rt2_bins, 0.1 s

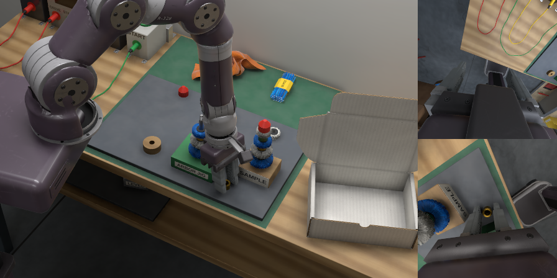R 275 -446 31, -8 -15 -99, -88 48 0, 28. L 459 243 317, 0 0 -100, 0 -100 0, 94. Base. Camera -748 -676 1229, 68 18 -71, 29 -96 3

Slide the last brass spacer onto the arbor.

0 128 128 128 128 128 128 218 128 128 128 128 128 128 0 128 128 128
